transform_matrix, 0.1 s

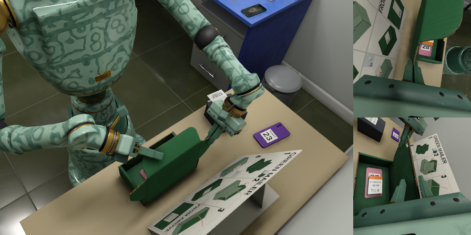R 508 -49 1026, 57 68 -47, 63 1 77, 34. L 542 143 965, -1 -50 -87, -100 1 1, 2. Base. Camera 820 -301 1761, -41 42 -81, 63 77 8
right matrix: -0.528 0.634 0.565 0.508 0.737 0.012 0.675 -0.049 0.422 0.773 -0.474 1.026; gripper: 0.034
left matrix: -0.005 -1.000 -0.011 0.542 -0.868 0.010 -0.497 0.143 0.497 0.007 -0.868 0.965; gripper: 0.002
base: 0.000 0.000 0.000

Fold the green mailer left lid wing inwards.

right matrix: -0.529 0.632 0.566 0.505 0.737 0.011 0.676 -0.054 0.421 0.774 -0.472 1.029
left matrix: -0.005 -1.000 -0.012 0.541 -0.867 0.011 -0.499 0.143 0.499 0.008 -0.867 0.965; gripper: 0.000
